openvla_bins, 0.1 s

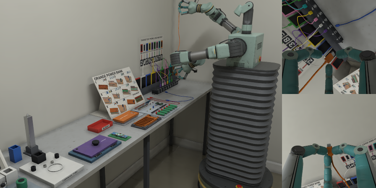R 289 -662 2085, -84 -22 50, 22 70 68, 11, tips 0 -13 132, 13 8 133, -12 3 131. L 296 -162 2225, -60 42 68, 38 90 -21, 36, tips 0 26 133, 23 -13 133, -23 -13 133. Base. Camera 679, 0 -96 -29

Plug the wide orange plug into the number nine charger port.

128 128 128 128 128 128 0 128 128 128 128 128 128 128 128 128 127 129 128 127 132 126 64 128 127 128 127 128 128 129 128 128 128 128 128
